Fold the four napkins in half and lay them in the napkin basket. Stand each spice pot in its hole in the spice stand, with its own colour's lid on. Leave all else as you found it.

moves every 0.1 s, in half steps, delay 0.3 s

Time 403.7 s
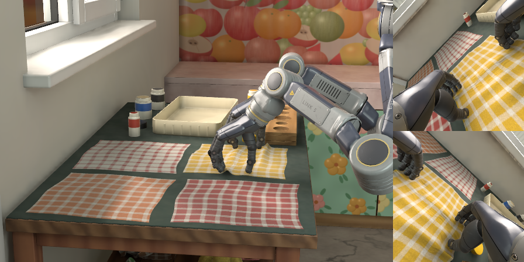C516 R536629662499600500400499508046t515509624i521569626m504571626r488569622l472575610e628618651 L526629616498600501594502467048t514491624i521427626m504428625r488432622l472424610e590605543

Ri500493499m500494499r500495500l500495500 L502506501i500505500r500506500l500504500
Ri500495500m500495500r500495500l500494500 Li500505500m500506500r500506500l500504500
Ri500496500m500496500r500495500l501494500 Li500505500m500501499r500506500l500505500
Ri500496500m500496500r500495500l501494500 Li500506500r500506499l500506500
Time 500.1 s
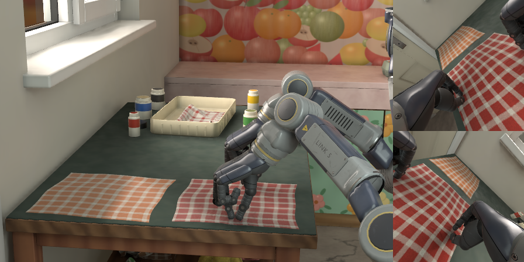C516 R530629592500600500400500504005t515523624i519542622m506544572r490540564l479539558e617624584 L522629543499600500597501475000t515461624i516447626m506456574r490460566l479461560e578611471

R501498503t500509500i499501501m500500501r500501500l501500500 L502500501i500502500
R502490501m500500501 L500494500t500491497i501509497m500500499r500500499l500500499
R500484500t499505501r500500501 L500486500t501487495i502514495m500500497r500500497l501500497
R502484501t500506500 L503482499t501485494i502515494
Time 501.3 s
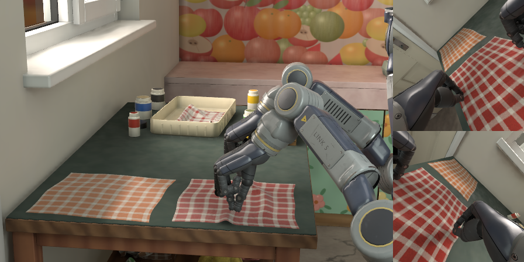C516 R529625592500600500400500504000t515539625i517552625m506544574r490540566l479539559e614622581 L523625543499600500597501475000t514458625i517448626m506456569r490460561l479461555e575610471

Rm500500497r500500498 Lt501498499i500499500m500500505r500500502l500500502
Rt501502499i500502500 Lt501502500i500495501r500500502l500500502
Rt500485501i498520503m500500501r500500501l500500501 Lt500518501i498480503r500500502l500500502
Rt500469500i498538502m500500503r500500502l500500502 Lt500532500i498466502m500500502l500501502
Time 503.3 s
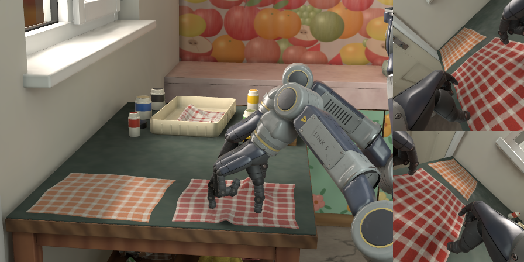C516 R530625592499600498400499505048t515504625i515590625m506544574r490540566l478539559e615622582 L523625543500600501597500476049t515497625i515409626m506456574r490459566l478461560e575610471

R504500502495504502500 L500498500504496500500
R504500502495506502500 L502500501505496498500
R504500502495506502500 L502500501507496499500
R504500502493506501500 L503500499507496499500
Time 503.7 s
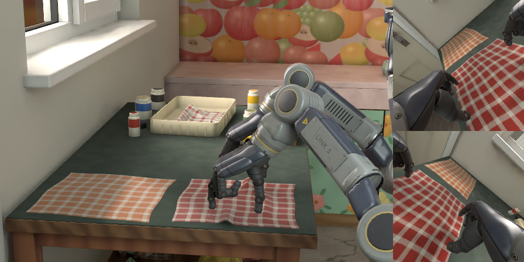C516 R530625592498600494400499509048t515504625i515590625m506544574r490540566l478539559e615623582 L522625543500600506598501479049t515497625i515409626m506456574r490459566l478461560e577611472

R504500502493506501500 L503500499504498500500
R504504502 L500502500504498500500
R502506501497502501500 L502506501
R502510501 L502510501
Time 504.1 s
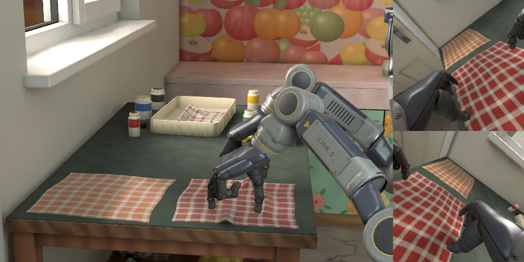C516 R531625592497599490401499514048t515504625i515590625m506544574r490540566l478539559e616623583 L523625543501599511598501483049t515497625i515409626m506456574r490459566l478461560e580613472

R502514501 L502512501
R502514501 L502512501
R502510501 L502510501
R502506501 L502506501
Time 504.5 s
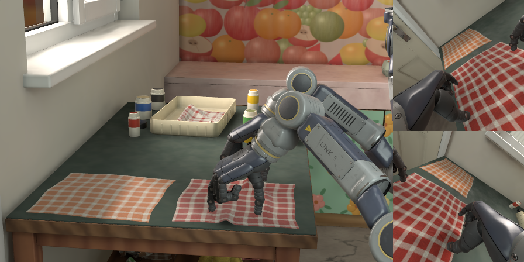C516 R531626592496599487401499516048t515504625i515590625m506544574r490540566l478539559e618624584 L522626543501599513599501483049t515497625i515409626m506456574r490459566l478461560e582614472

hold
hold
hold
R502500501 L502500501
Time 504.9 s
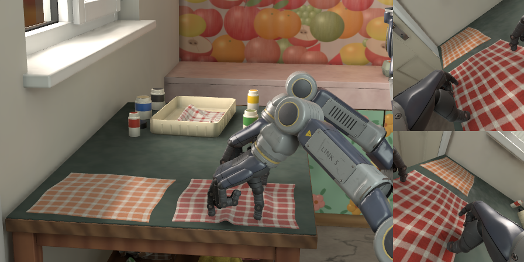C516 R531629592496599487401499516048t515504625i515590625m506544574r490540566l478539559e620625587 L522629543501599513599501483049t515497625i515409626m506456574r490459566l478461560e584615472

R502504501 L502502501
R502506501
R503506499
L502502501
L502504501
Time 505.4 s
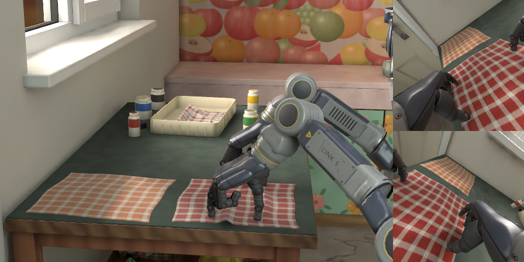C516 R531629592496599487401498516048t515503625i515590625m506544574r490540566l478539559e620625587 L522629543501599513599501483049t515497625i515409626m506456574r490459566l478461560e584615472

Rt501499499
R500506500
L502502501t500499500
hold
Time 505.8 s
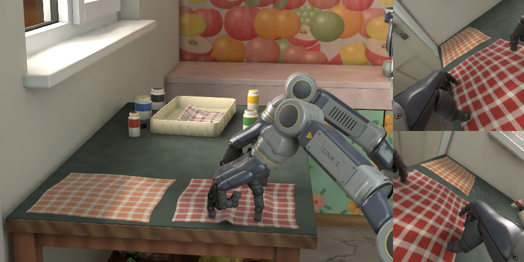C516 R531629592497599487401499516048t514504625i515590625m506544574r490540566l478539559e620625587 L522629543501599513599501484049t515497625i515409626m506456574r490459566l478461560e585615472

L502504501
Rt502500501
L502502501t501499500
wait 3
R502506501500500500500
Rt502500500 L502502501500500500500
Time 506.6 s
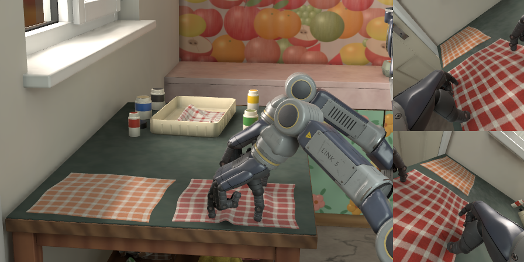C516 R531630592497599487401499516049t514503624i515590625m506544574r490540566l478539559e620625587 L522630543502599513599501483049t515497624i515409626m506456574r490459566l478461560e584615472

R501504498500500500500t502499500
L501504503t500499500
Li500501500
R502506501500500500500 L502502501
Lt501498500
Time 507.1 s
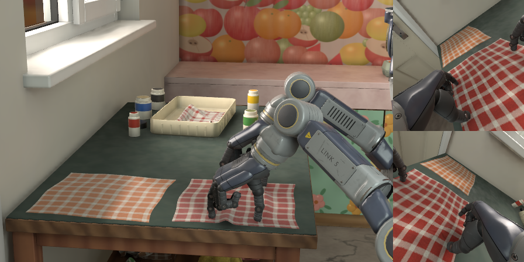C516 R531630592498599487401500516048t515503624i515590625m506544574r490540566l478539559e619624586 L523630543502599513599500483049t515497624i515409626m506456574r490459566l478461560e584615472

hold
hold
Rt500505500i500494500 Lt500494500i500505500
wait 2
Rt500506500i500493500 Lt500494500i500505500
Lt500494500i500505500
Ri500493500 Li500505500
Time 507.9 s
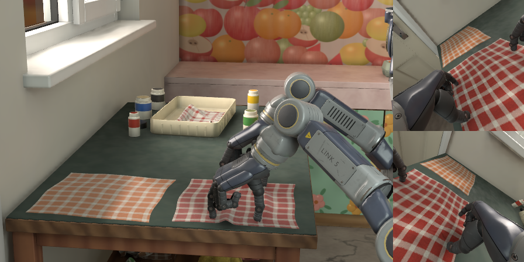C516 R531630592498599487401500516048t515503624i515589625m506544574r490540566l478539559e619624586 L523630543502599513599500483047t515496624i515412625m506456574r490459566l478461560e584615472

Rt500502501 Lt500494500i500505500
Ri500493501 Lt500494500i500505500
Ri500493501 Li500505500
Rt500499500 Lt500499500i500505500
Ri501495500 Li500505500
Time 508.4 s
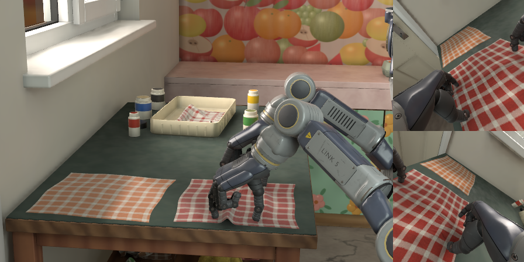C516 R531630592498599487401500516046t515504624i514585625m506544574r490540566l478539559e619625586 L523630543502599513599500483043t515494624i515416625m506456574r490459566l478461560e584615472

Rt500499500i501496500 Li500505500
Li500505500
Ri500495500
Li501505500
Lt500494501i501504500
Rt500499500 Lt500489500i501508499m500500497r500500498l501500498
Lt500486500i501511499r500500497
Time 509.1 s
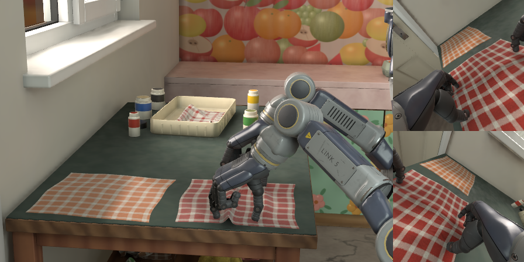C516 R530630592497599487401500516046t515503625i515584625m506544574r490540566l478539559e619625586 L522630543501599513599501484041t515494624i514420625m506456574r490459566l478461560e585615472

Ri501500500 Lt501486500i501510499m500500497l501500497
Rt500503500i501496500m500500499 L499504502t501486499i501507499m500500497r500500497l501500497
Rt500508500i501491499m500500497r500500498l501500498 Lt500486499i500506499m500500497r500500497
Rt500511500i501488499r500500497 Li500505499m500500497l500500498
Ri501488499m500500497l501501497 Lt501487499i500505500m500500497r500500497l500500498
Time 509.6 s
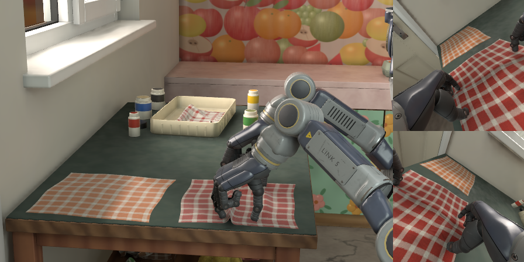C516 R530630592497599487401500516045t515503625i514583625m506544574r490540566l478539559e619625586 L523629543502599513599500483031t515489624i516430625m506456571r490459563l479461558e584615472

Rt501512500i501490499m500500497r500500497 Lt501487499m500500497l500500498
Rt501513500i501491500m500500497r500500497l501500498 Lt501487498i500504499m500500497r500499497l500499498
Rt501514499i501493499m500500497l500500498 Lt500487498i500505499m500500497l500499498
Rt500514499i500494499m500500497r500500497l500500498 Lt500489498i500505499r499499498
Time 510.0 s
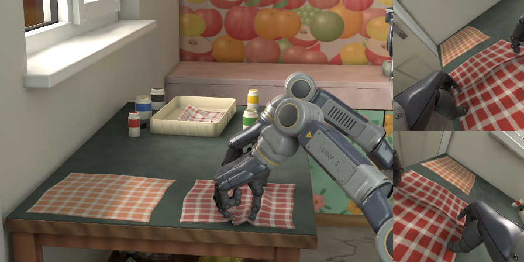C516 R531630592498599487401500516040t515505624i515576625m506544571r490540563l479539557e619624586 L523630543502599513599500483022t515483624i516436624m506456568r490460560l479461555e584615472

Rt500513499i500493499m500500497l500500498 Lt500491499m500499498r499499498l500499499
Rt500514499i500494499m500500497r500501497l500501498 Lt500492499i500503500l500499499
Rt500514499m500500497l500501498 Lt500492499i500503500r500499499
Rt500514499i500496500l500501498 Lt500492499i500503500r500499499l500499499
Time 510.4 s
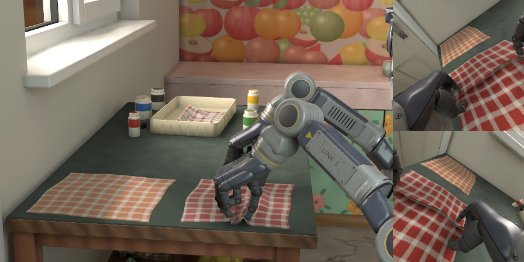C516 R531630592499599487401501516031t515510624i516568624m506544568r490540560l479540555e619624586 L523630543502599513599500483011t516475623i516441623m507456564r490459557l479460552e584615473

Rt500514499i500497500m500501498r500501498 Lt500492498i500504499
Ri500497500l500501499 Lt500493499i501504499
Rt500514498i500496499r499501499 Li501505499r500499500
Ri500496499r499502499 Lt500495499
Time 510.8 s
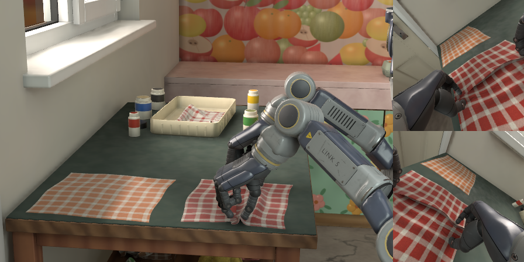C516 R531630592499599487401501516024t515514624i516562623m506544564r490541558l478541552e619624586 L523630543502599513599500483006t516470623i516443623m507455563r490458556l478459551e584615473

Rt500513498i500496499 Lt499494499i500505499
hold
Ri500498500 Lt499494499
Rt500510499i500498500 Lt499496499i500504499
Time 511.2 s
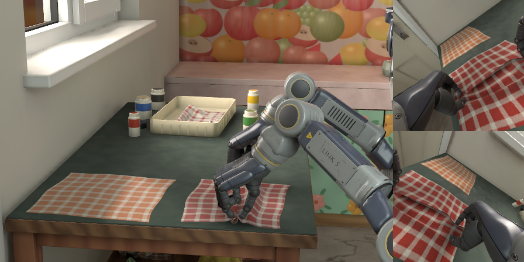C516 R531630592499599487401501516017t515520624i516558623m506545563r490542556l478542551e619624586 L523630543501599513599501483002t516467623i517445623m507455563r490457556l478458551e585615472

Ri500498500 Lt500496499i501504499
Rt500511499i500497500 Li501505499
Rt500512498i500497499 Lt500495499
Ri500496499
Rt500512498 Li500506498
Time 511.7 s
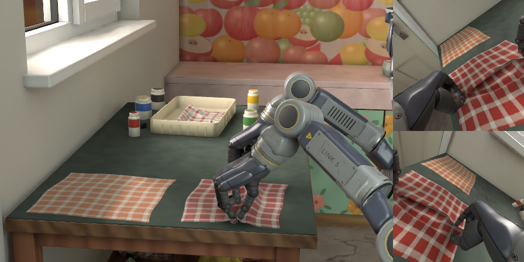C516 R531630592499599487401501516012t516523624i516556623m506545563r490543556l478542551e619624586 L523630543501599513599501483000t517463622i517447623m507455563r490457556l478458551e585615473

Ri500497500 Lt499494499
R499504502 L500502500i501506498
Rt500509498i500498500
Rt500508498i500497499 Lt499494498i501507498
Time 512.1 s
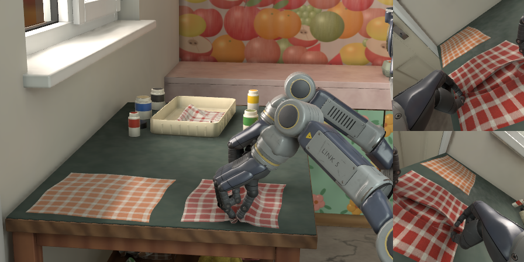C516 R531630592499599487401501516006t516527623i517552622m506545563r490543556l478542551e619624586 L523630543501599513599501483000t517463623i517448624m507455563r490457556l478458551e585615473

Rt500509498
Ri500497499 Lt499493498
L501502498i501507497
Ri500497499
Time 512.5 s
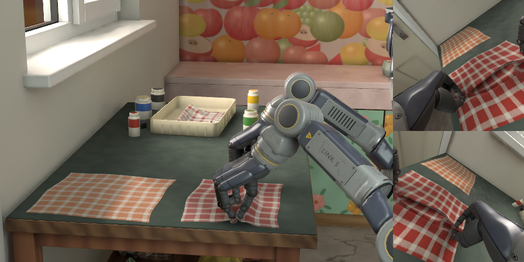C516 R531630592498599487401501516001t516531623i517551622m506545563r490543556l478542551e619625586 L523630543502599513599501483000t517462623i517448624m507455563r490457556l478458551e584615473

hold
L500502500
Rt500508498i500496499
R499502502
hold
Rt500508498
R500502500i501496499
hold
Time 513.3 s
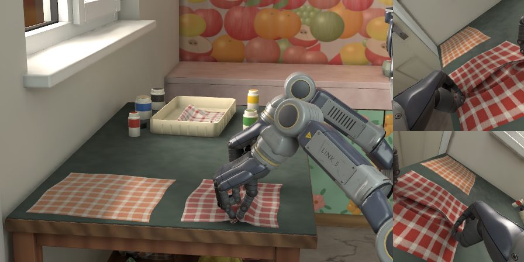C516 R531630592498599487401500516000t516532623i517550623m506545563r490543556l478542551e619625586 L523630543502599513599501483000t516462623i517448624m507455563r490457556l478458551e584615473

Rt501509498
Ri501495499
hold
R500502500t500510497i500495498 L501500498
R500498500i500494498 L501496498
R501492498t500511497 L500490500
R503486499 L502484501
R504482502t501507498i501495498 L502480501t500493498
R504478502t500504500i500498500r500500501 L504478502
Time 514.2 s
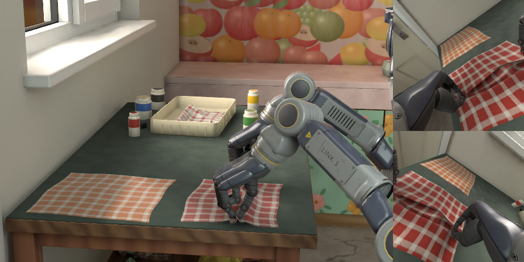C516 R530629592498599487401500516000t515533623i517549624m506545563r490543556l478542551e619624586 L523629543502599513599500483000t516462623i517448624m507455563r490457556l478458551e584615472

R502478501t500503500i500499500m500500502r500499502l501499501 L502478501
R502480501m500500503l501499502 L502478501
R502480501t501504499i501497499r500499502 L502478501
R502478501m500499502 L502480501
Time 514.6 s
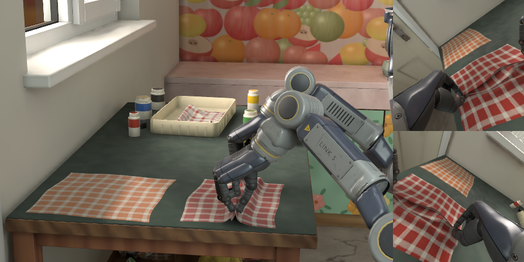C516 R531626592498599487401500516000t515534623i517549624m506545563r490543556l478542551e616623583 L522625543502599513599501484000t516462623i517448624m507455563r490457556l478458551e581614473

R502478501r500500501l500500501 L502480501
R502482501i500497499r500500501 L502482501
R502486501m500500501 L502484501
R502490501 L502488501
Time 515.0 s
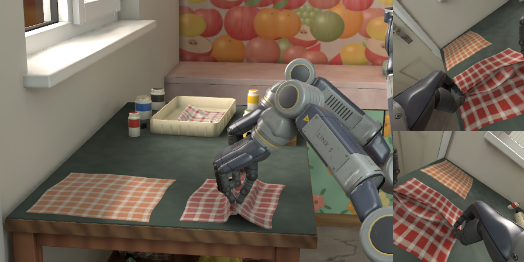C516 R531621592498599487401500516000t515535624i517550625m506544566r490542558l478541553e613621580 L522621543502599513599501483000t516462623i517448624m507455563r490457556l478458551e578612473

R502492501
L502496501
L502498501
hold
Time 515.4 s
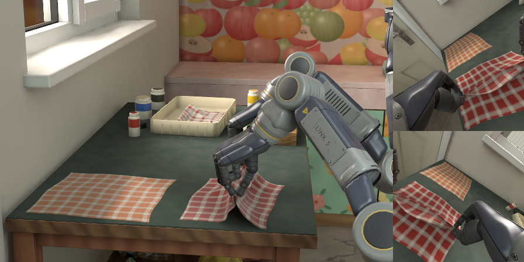C516 R531618592498599487401500516000t515535624i517550625m506544567r490542559l478541554e610620577 L522618543502599513599501483000t516462623i517448624m507455563r490457556l478458551e575611473

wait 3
L502500501
hold
hold
R502500501 L502500501
R502506501 L502506501
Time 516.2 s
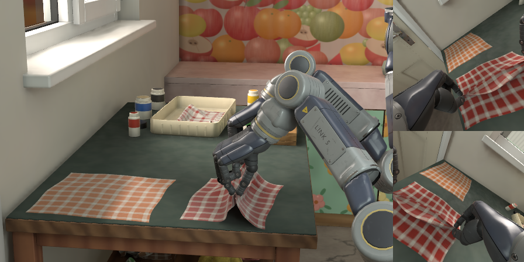C516 R531618592498599487401500516000t515535624i517550625m506544567r490542559l478541554e610619577 L522617543502599513599501483000t516462623i517448624m507455563r490457556l478458551e575611473

R502512501 L502512501
R503516499 L502514501
R502516501 L502514501e509504496
R502514501 L504516502e509502496
R502514501 L503516499
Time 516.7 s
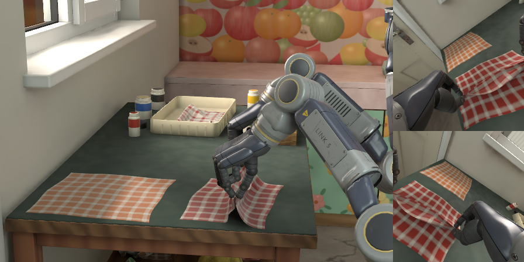C516 R531619592498599487401500516000t515535624i517550625m506544567r490542559l478541554e611620578 L522619543502599513599500484000t516462623i517448624m507455563r490457556l478458551e576611473

R502514501 L502514501
R502514501 L502512501
R502508501 L502508501
hold
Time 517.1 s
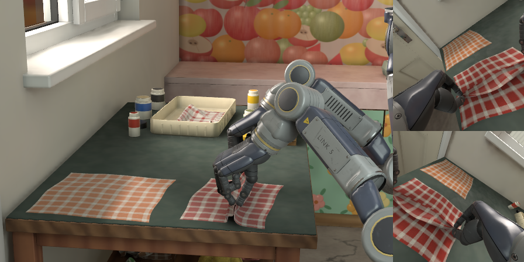C516 R531623592498599487401500516000t515535624i517550625m506544567r490542559l478541554e614622581 L522623543502599513599501484000t516462623i517448624m507455563r490457556l478458551e579613472

R502500501
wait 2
Rt500502500i500501500m500500502r500500502l501500501 Lt499497499i500503499m500500502r500501502l500501501
Rt500497500i499509501m500500505l501499504 Lt499504500i499494500m500501504r500501504l501502505
Rt500494501i498515501m500500506r500497504l500500503 Lt499509501i499488501m500501510r500504507l501502506
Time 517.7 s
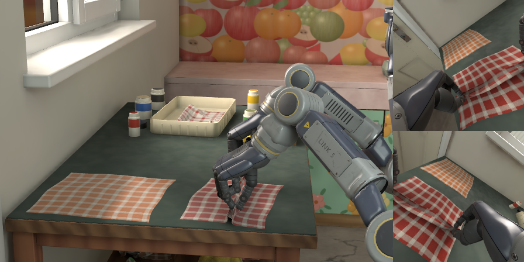C516 R531625592498599487401500516000t515535624i517550625m506544567r490542559l478541554e615623583 L522625543502599513599500483000t516462623i517448624m507455563r490457556l478458551e580614472

Rm500500505r500498504l500500503 Lt499510501i498487501m500501506r500502508
Rl500500502
Rt500498500r500500502 Lm500500502l500500502
Rr500500502 Lt500501500i500499500
Rl500499501 Lr500500501l500500502
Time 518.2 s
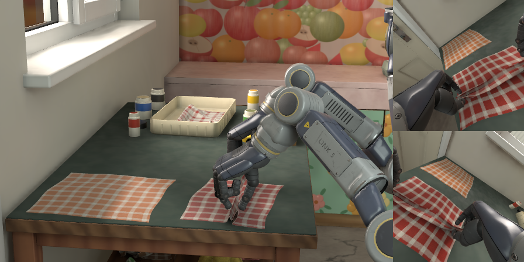C516 R531625592498599487401500516007t515530625i515562626m506544573r490540563l478541557e615623583 L522624543502599513599500483006t515469624i516438625m507456571r490460563l479460556e580613472

Rr500501501 Lm499500502
hold
Ll500501501
Rl501500500
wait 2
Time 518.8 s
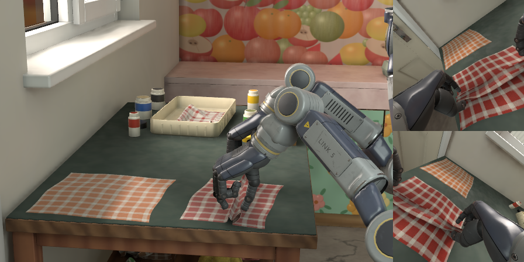C516 R531625592498599487401500516011t515529625i515565626m506544574r490540566l478539559e615623583 L522624543502599513599501483012t515472624i515434625m506457574r490460566l478461560e580613472

R502490501 L502490501l501500500
R502482501 L502482501
R502480501e485488476 L502480501
R502480501 L502480501
R502480501 L502478501
R502480501 L504480502
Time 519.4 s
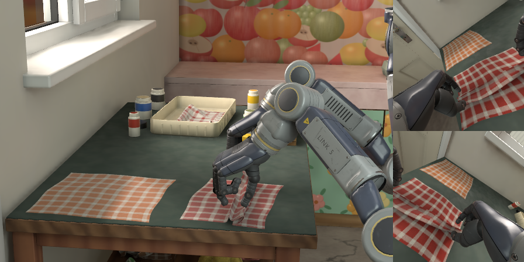C516 R531622592498599487401500516011t515529625i515565626m506544574r490540566l479539559e614622581 L522622543502599513599501484012t515472624i515434625m506457574r490460566l479461560e579613472

L502488501
R504496502
hold
hold
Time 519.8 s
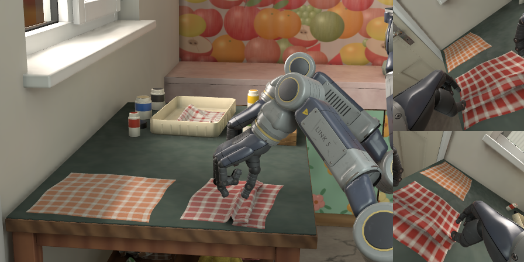C516 R530618592498599487401500516011t515529625i515565626m506544574r490540566l479539559e611620577 L522618543502599513599501483012t515472624i515434625m506457574r490460566l479461560e575611473

hold
R505502498500504500500 L501502503
R508504497 L501504503501500498500
R510506498500506500500 L501506503499502497500
R510508498499506497500 L500506504
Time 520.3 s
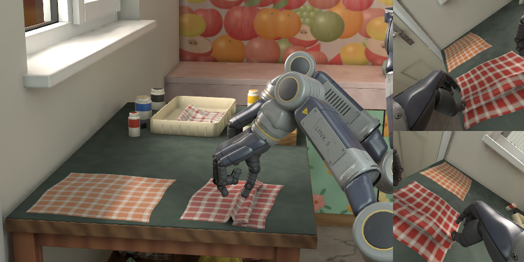C516 R531618592498599487401500516011t515529625i515565626m506544574r490540566l479539559e611620577 L522618543502599513599501483012t515472624i515434625m506457574r490460566l479461560e575611472

R509508500499506497500 L500506504500504500500
R510508498500506500500 L500508504
R508508497500504500500 L501508503500502500500
R507508499500504500500 L501508503498502499500
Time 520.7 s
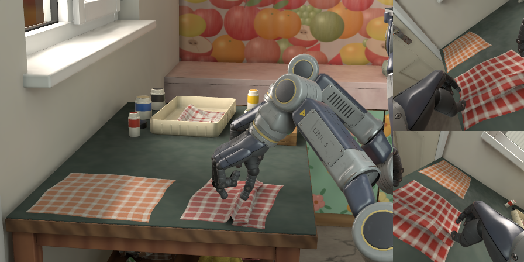C516 R532620591498599487402501520011t515529625i515565626m506544574r490540566l479539559e613621578 L522619543503599512598499483012t515472624i515434625m506457574r490460566l479461560e575611473

R506508501500506500500 L501510503499502497500
R504508500500506500500 L501510503501502498500
R504510500 L502508501
R504510502500502500500 L502508501500502500500
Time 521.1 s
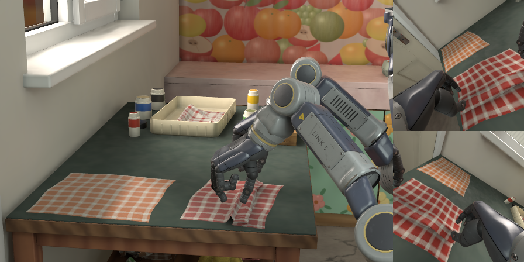C516 R534622591498599487403502524011t515529625i515565626m506544574r490540566l479539559e616622580 L522621544504599512598499481012t515472624i515434625m506457574r490460566l479461560e576612473

R502510501500502500500 L502510501
R502510501500502500500 L502510501
R502510501 L502510501
R502510501 L502510501
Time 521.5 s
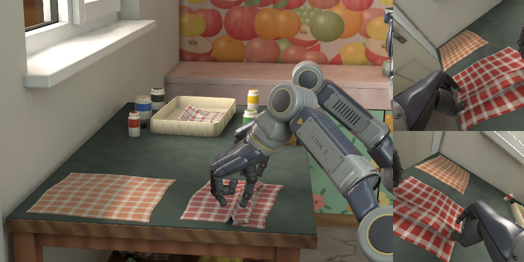C516 R534624591498599487404502527011t515529625i515565626m506544574r490540566l479539559e618623582 L522624544505599512598498479012t515472624i515434625m506457574r490460566l479461560e578612473

R502512501 L502510501
R502512501 L502510501e505500496
R502510501 L502510501
R503506499 L502506501
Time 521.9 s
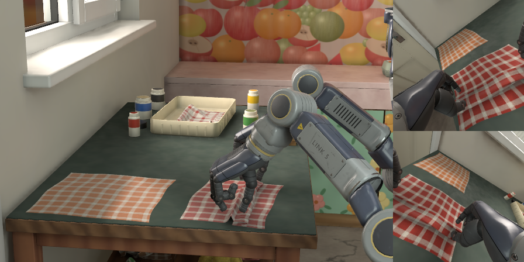C516 R534626591498599487404502528011t515529625i515565626m506544574r490540566l479539559e620624585 L522626544505599512598498479012t515472624i515434625m506457574r490460566l479461560e580614473

L502502501
R502500501
hold
hold
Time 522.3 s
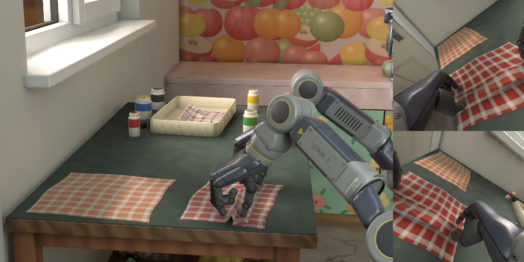C516 R534629591498599487404502528011t515529625i515565626m506544574r490540566l479539559e622625587 L522628544505599512598498479012t515472624i515434625m506457574r490460566l479461560e581614473

Rt500506500i501493500 Lt500496500i500504500
hold
Ri501493500 Lt500496500i500504500
Rt500505500i501493500 Lt500496500i500504500
Rt500505500i501493500 Li500504500
Rt500505500i501493499 Lt500496500i501505500
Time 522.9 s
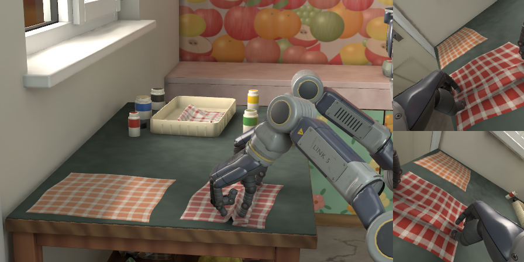C516 R534629591498599487404502528005t515532625i516560626m506544574r490540566l479539559e622625587 L522629544505599512598498479008t515470624i515437625m506457574r490460566l479461560e581614473

Rt500506500i501492498 Lt500496500i501505500
Rt500507499i500496499 Lt500496500i501505500
Rt500509499 Lt500496500i500505500
Rt501508498i501494499 Lt500496500i500505500
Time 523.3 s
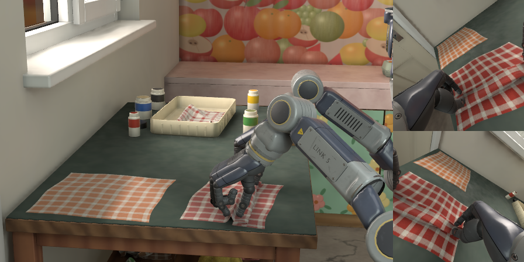C516 R534629591498599487404502528000t515536625i517554626m506544574r490540566l479539559e622625587 L522629544505599512598498479002t515466624i516441625m506457574r490460566l479461560e581614473

Rt501512496i502489496m500500498r500500498l500500499 Lt499496500i500505499
Rt502516494i503484494m500500497r500500497l500500497 Lt500496500i501506499
Rm500500497 Lt500494500i501506498
Rm500500497r500500497 Lt500493499
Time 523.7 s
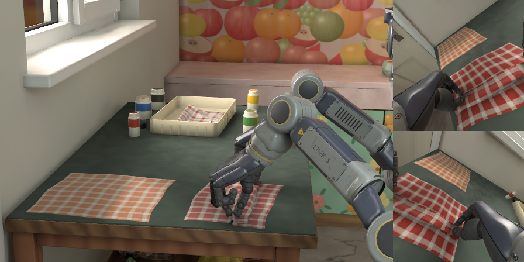C516 R534628591498599487404502528000t515538626i516554626m506544574r490540566l479539559e622625587 L522628544505599512598498479000t515462624i516446626m506457574r490460566l479461560e581614473

Rm500500497r500500497l501501498 Lt500495499i501504499
Rm500500497l501501498 Lt501491496i502509497m500500499r500500498l500500499
Rm500500497r500500497l501501498 Lt501487495i502514495m501500497r500500497l500500497
Rm500500497l500500498 Lt501485495i502515495l501500497
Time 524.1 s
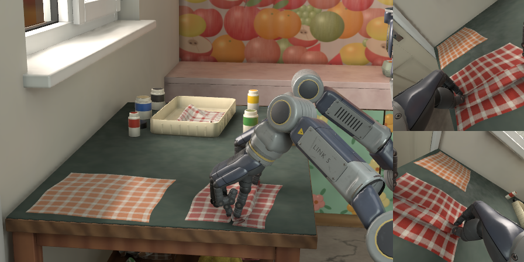C516 R534628591498599487404502528000t515538625i518553626m506544571r490540563l479540556e621625587 L522628544505599512598498479000t515461626i516446626m506457574r490460566l479461560e581614473

Rm500500497r500501497l500500498 Lm500500497r500500497
Rm500500497l500500498 Lm500500497r500500497l501499497
Rm500500497r500501498l500501498 Lm500500497
Rm500501498r500501498 Lm500500497r500500497
